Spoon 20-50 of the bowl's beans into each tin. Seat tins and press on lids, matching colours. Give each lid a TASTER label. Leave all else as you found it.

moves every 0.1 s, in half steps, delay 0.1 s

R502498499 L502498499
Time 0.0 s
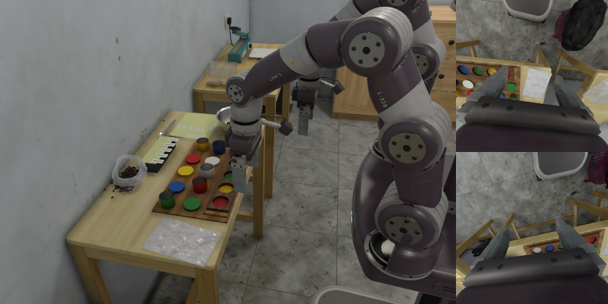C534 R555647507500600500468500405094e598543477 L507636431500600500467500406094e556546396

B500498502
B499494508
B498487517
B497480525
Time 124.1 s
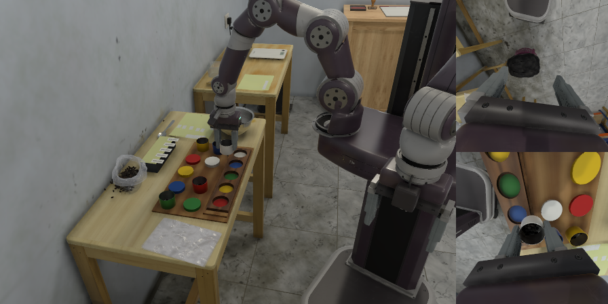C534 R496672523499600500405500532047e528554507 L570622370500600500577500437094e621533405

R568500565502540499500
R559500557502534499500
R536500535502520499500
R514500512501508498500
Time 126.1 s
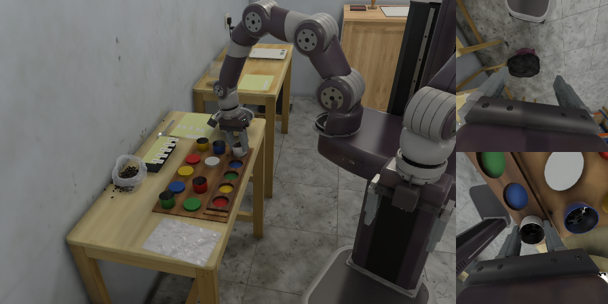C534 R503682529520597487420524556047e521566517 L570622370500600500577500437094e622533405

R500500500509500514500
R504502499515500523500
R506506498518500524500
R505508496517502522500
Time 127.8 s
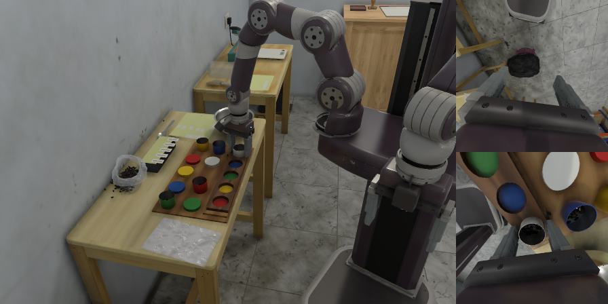C534 R503684528500600500418500558059e526562513 L570622371500600500577500437094e621533405

R502482501
R501456502
R488448508500514500506
R469462520500534500500
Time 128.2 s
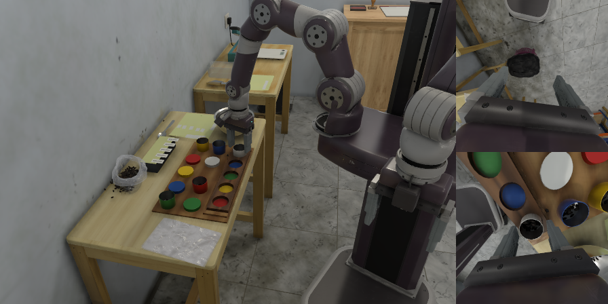C534 R501676530500600500423500564065e528557512 L571622370500600500577500437094e622533405

R456478532500546500500
R452488536500550500500
R454490533500552500500
R455488531500550500500
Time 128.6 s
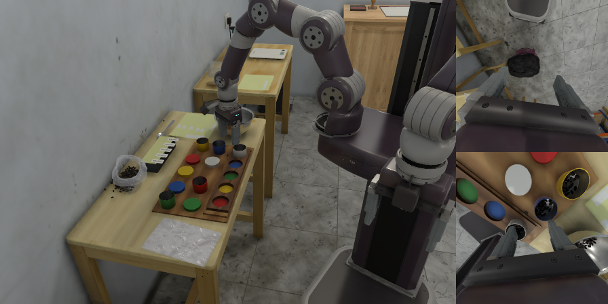C534 R491674537501600500453501588065e525559514 L570622371500600500577500437094e622533405

R467490523501538502500
R485494511501518502500
hold
hold
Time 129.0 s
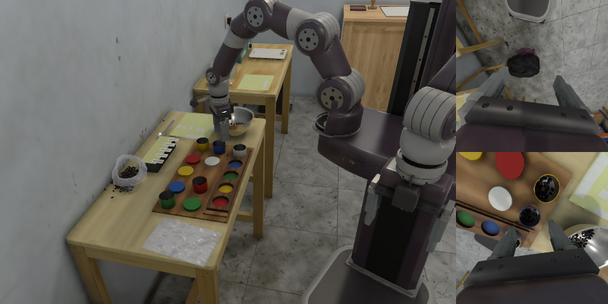C534 R487673540500600500464500593065e523561515 L571622370500600500577500437094e622533405

hold
hold
R491522492
R484544488
R486554490
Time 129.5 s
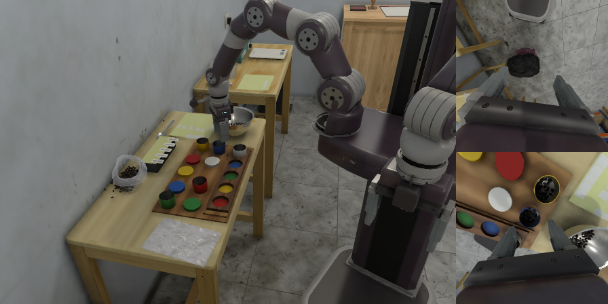C534 R486676539500600500464500593065e520565515 L571622370500600500577500437094e622533405

R496548495
R501528498
hold
R500498500
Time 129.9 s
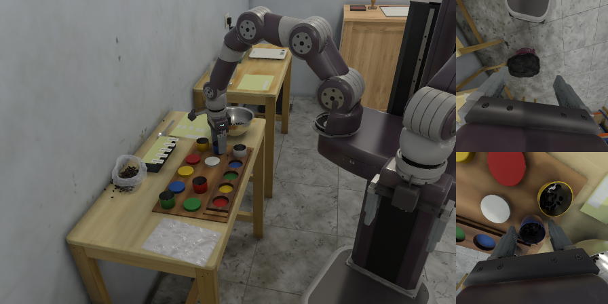C534 R484685538500600500464500593065e518570516 L571622370500600500577500437094e622533405

hold
hold
R502498499500500500460
R502498499500500500460
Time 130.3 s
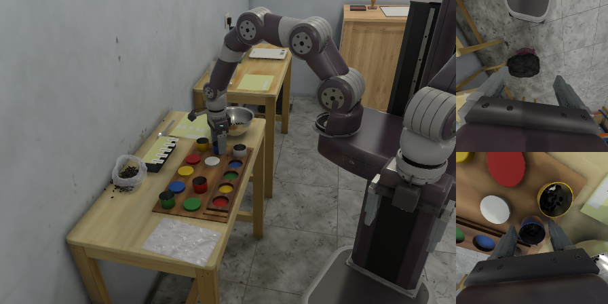C534 R484685538500600500464500593047e518570517 L570622370500600500577500437094e622533405

R502498499500500500460
R502498499500500500490
R502498499500500500490
R502498499500500500490
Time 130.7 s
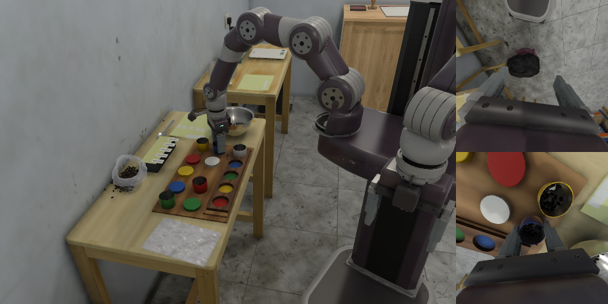C534 R484685538500600500464500593046e518570517 L571622370500600500577500437094e622533405

hold
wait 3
R502468499
R506440498500496500500
R519436486500482500500
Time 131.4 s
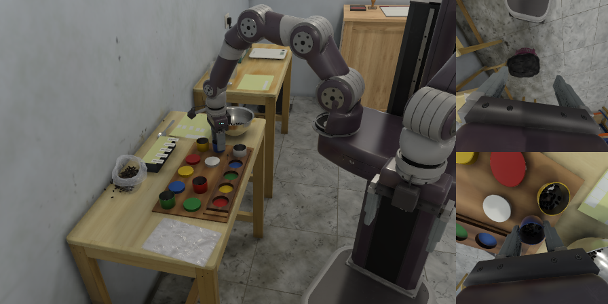C534 R485679538500600500463500593046e520565515 L570622371500600500577500437094e622533405

R532452474500464500500
R542474466500452500500
R547492463499448498500
R548500460499446498500
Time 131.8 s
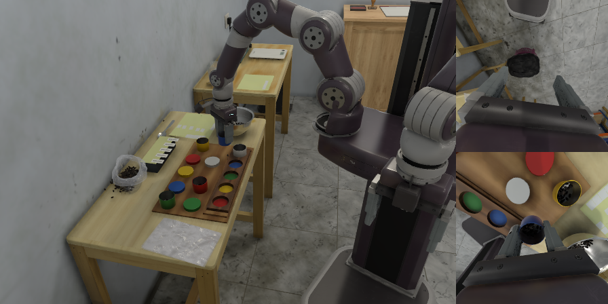C534 R493673531500600501435499576046e526557510 L571622370500600500577500437094e622533405

R547500461500446500500
R547500463498446501500
R544500466498450499500
R527500479499470498500
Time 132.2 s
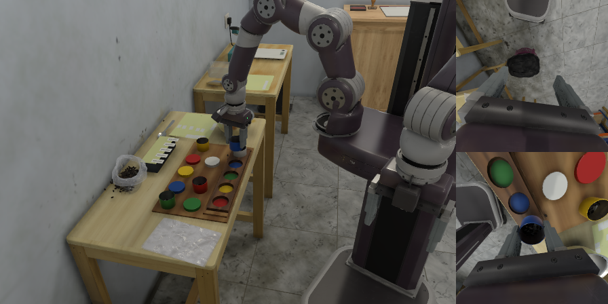C534 R502673523500600500410500544046e530553507 L571622370500600500577500437094e621533405

R510498493
hold
R502498499500500500500
hold
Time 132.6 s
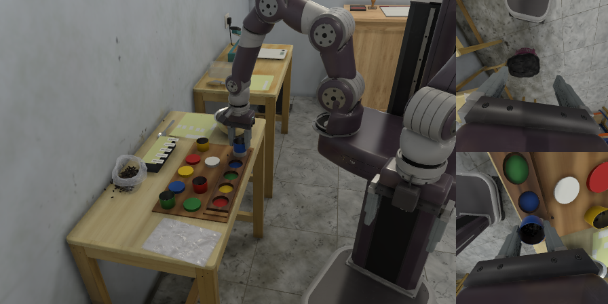C534 R504673522500600500408500540046e530553506 L570622371500600500577500437094e621533405

hold
R492500481
R484504463
R483514459496500493500
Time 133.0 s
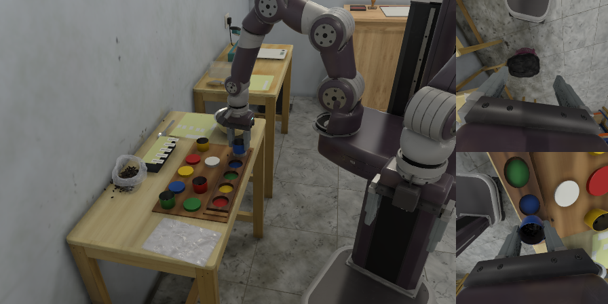C534 R502674518501600500409500540046e529553504 L571622371500600500577500437094e622533405

R488522466491500486500
R489526478490500482500
R494528487490500480500
R498524494490500480500
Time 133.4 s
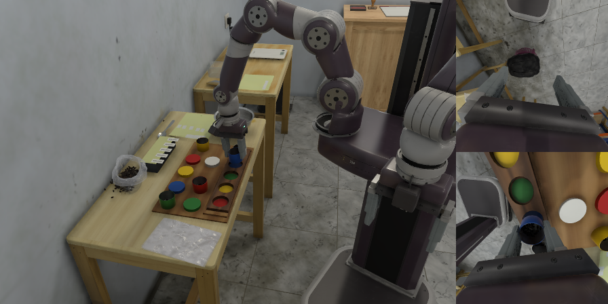C534 R499680513516598493410518540046e520560504 L570622370500600500577500437094e622533405

R500516500493500483500
R499508502
R496502501501500504500
R498500501507500515500
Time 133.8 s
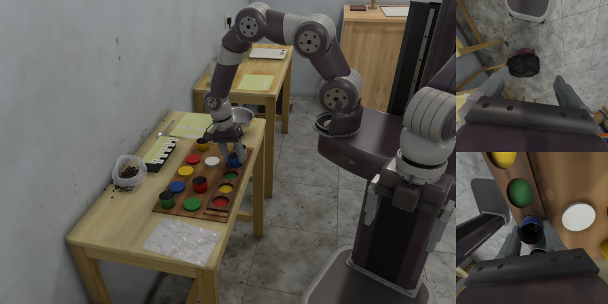C534 R499682513520597491411522539046e517564505 L570622370500600500577500437094e622533405

R502502499511500524500
R506506498513500528500
R506508498510500524500
R506504498507500515500
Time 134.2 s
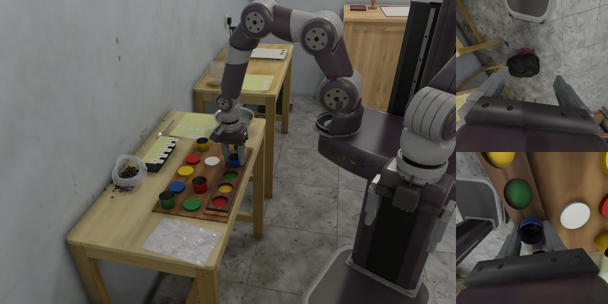C534 R499684513501600499409501540046e521561503 L571622370500600500577500437094e622533405

hold
hold
hold
R500500500500500500512
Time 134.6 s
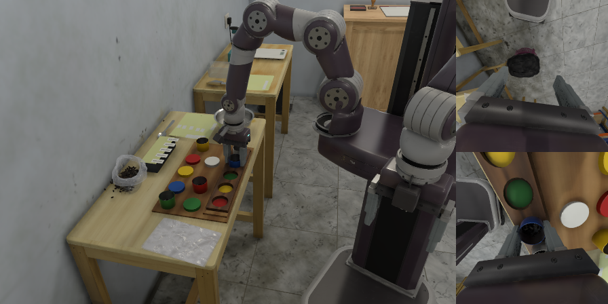C534 R499684512500600500408500540046e522561503 L570622370500600500577500437094e621533405

hold
hold
hold
R502488499
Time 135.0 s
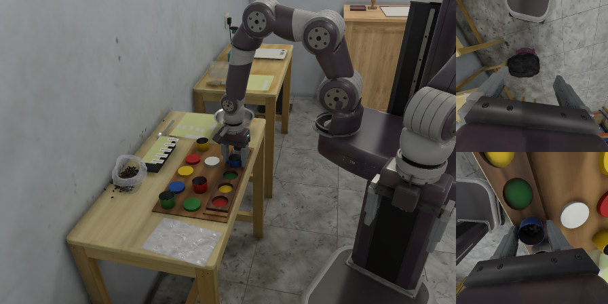C534 R499684513500600500408500540058e521561503 L570622370500600500577500437094e621533405

R502466499
R493452490500500500506
R471460467
R449474449
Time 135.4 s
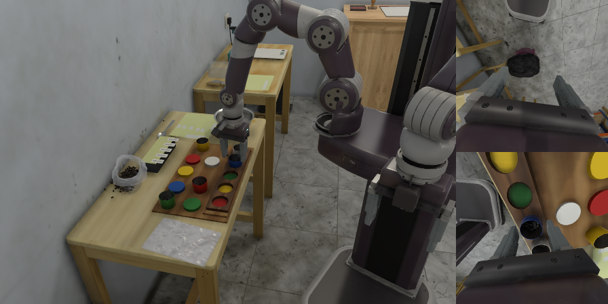C534 R496676509500600500408500540064e524555499 L571622370500600500577500437094e622533405

R438486440
R434490436
R434490436
R437490438
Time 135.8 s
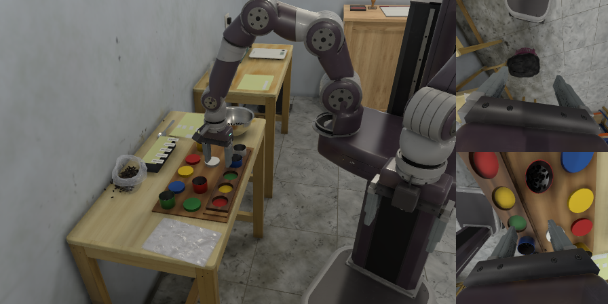C534 R482674496501600501409500540064e518557490 L570622370500600500577500437094e622533405

R443492444
R455494455
R476496476
hold
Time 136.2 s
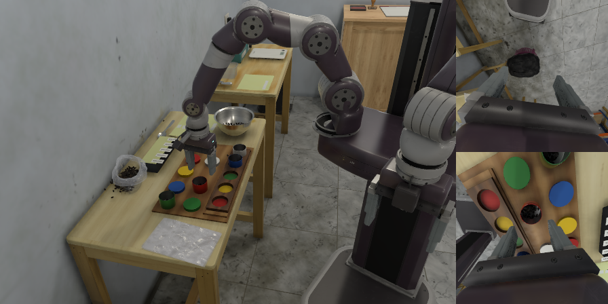C534 R472673487501600501408500540064e514559484 L570623370500600500577500437094e622533405

hold
hold
R502498499
hold
hold
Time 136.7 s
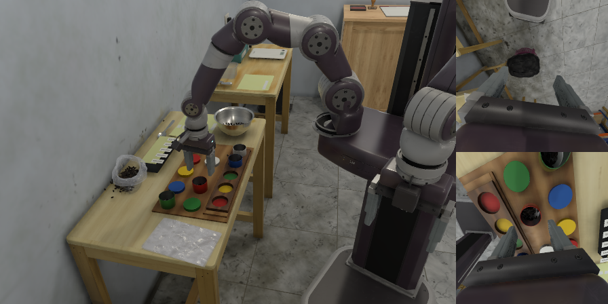C534 R472673487500600500408500540064e514559484 L570623370500600500577500437094e622533405

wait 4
R502496501
hold
hold
R498522488
R495544478
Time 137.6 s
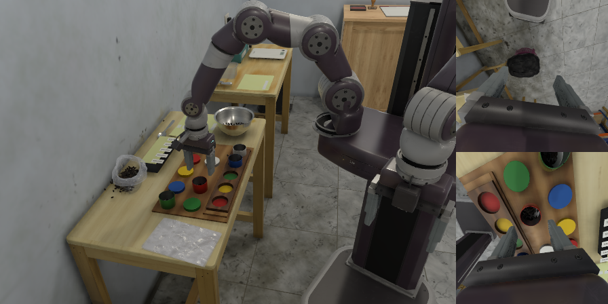C534 R472676485500600500409500540064e513561484 L571622370500600500577500437094e622533405

R495552483
R500548492
R501528498
R504508501
